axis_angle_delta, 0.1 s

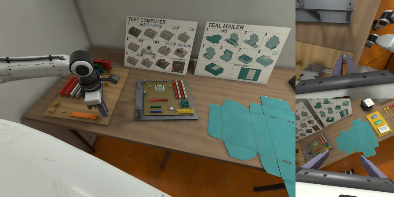R 369 -219 389, 42 3 -91, -34 -92 -19, 128. L 356 336 50, 0 0 -100, -82 -57 0, 13. Base. Camera 140 31 529, 59 26 -77, 40 -92 0

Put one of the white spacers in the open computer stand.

right position: 0.0 0.0 0.0
left position: 1.7 -1.2 2.9; rotation: -0.10 -0.16 -0.98 0.5; gripper: 1.0
base: 0.0 0.0 0.0
